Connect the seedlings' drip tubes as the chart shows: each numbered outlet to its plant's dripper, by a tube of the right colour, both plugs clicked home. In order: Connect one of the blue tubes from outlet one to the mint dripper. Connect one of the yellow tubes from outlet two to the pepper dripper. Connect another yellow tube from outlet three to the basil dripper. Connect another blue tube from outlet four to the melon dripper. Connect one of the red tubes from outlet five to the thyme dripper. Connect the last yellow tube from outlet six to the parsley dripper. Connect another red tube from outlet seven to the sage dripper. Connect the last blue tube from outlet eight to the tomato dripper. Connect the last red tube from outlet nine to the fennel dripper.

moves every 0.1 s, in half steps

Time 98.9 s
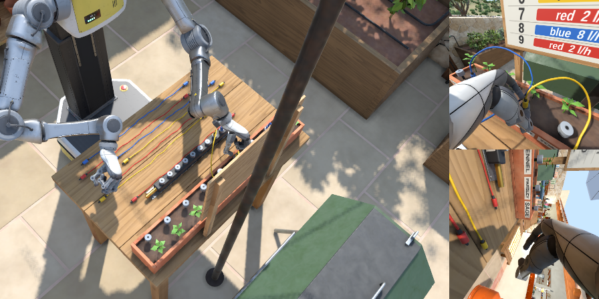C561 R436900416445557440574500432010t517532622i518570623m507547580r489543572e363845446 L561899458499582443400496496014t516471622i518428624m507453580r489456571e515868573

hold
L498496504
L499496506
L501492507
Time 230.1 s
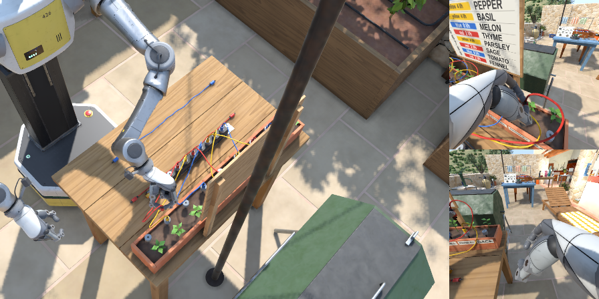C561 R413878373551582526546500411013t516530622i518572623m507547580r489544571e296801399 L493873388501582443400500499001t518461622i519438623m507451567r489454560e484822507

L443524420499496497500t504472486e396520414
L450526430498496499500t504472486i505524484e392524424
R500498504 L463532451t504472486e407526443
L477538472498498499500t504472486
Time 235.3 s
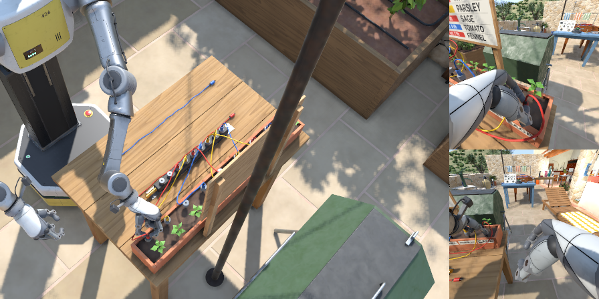C561 R413878374551582526546500411013t516530622i518572623m507547580r489544571e297802398 L484898374502583444400499496000t518462622i519439622m507452567r489454560e450833487

Lt503471486
L499508506t503471486
L499500508t503471486
L499494508t503471486
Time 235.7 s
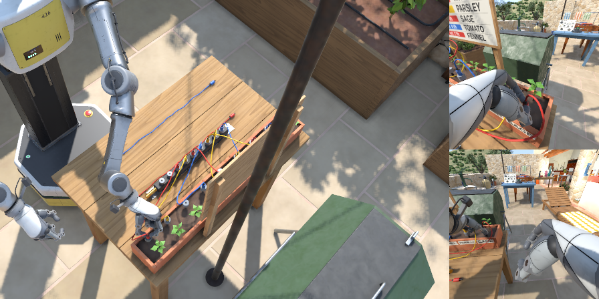C561 R414878373551582526546500411013t516530622i518572623m507547580r489544571e297802398 L484898374501583444400499496000t518462622i519439623m507452567r489454560e452832488

L499490508t504471486
R498494505 L499494508t504471486
L499502506t503473487i505523486
L499504506t503474487
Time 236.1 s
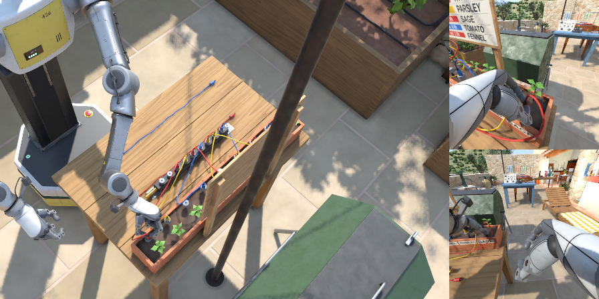C561 R413877374551582526546500411013t516530622i518572623m507547580r489544571e296801399 L484897374501583444400499496000t518462623i519439623m507452567r489454560e453832488

Lt502479491i504519490r500499500
Lt503476489i505521488
Lt503473487i505523485
Lt504471485i506525483
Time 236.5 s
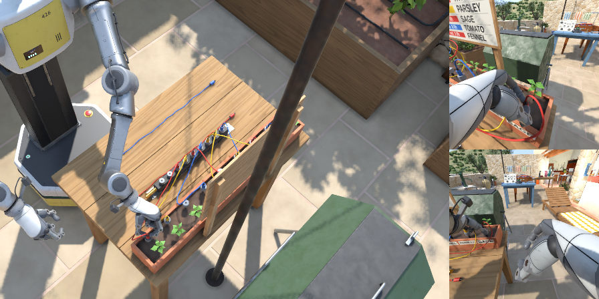C561 R413878374551582526546500411013t516530622i518572623m507547580r489544571e296801398 L484897374501583444400499496000t518462623i519439623m507452567r489453560e452832488

Lt503474487i505523486m500500501r500501501
Rt500504499i500495498m500500499r500500499 L499504506t501487494i502510494m500501506r500502504
Rt500500501i500499500m500500501r499500500 Lt499503499i499495500m500501510r500502506
Rt500502500i500498500m499500500r499500500 Lt499508500i499489501m500501509r500504508
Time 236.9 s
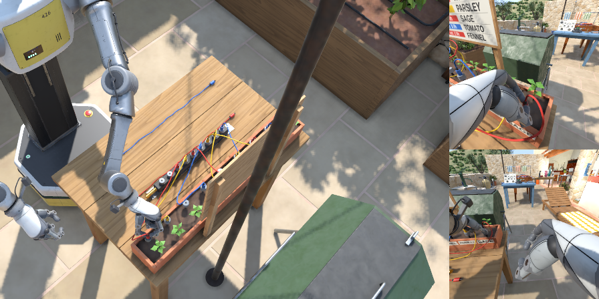C561 R413878374551582526546500411011t516531622i518570623m507547580r489544571e296801398 L484898374501583444400499496002t517463622i519437622m507453575r489455565e452832488

Rt500509498i501492497m500500498r500500498 Lt498509501i498488502r500502507
Rt500502500i500499500m499500500r501500500 Lt499508501m500500503r500501505
Rt500498501i500502502m500500501 L497496507t500503500i500499500m500500503
Lm500500503
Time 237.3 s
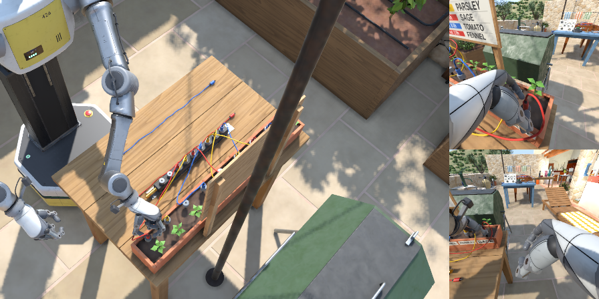C561 R413878374551582526546500411008t517533622i518569624m507547580r490543571e296801399 L484898374501583444400499496015t516472622i518427624m507453580r489457571e452833488

Lt500499500
Lt500499500
hold
hold
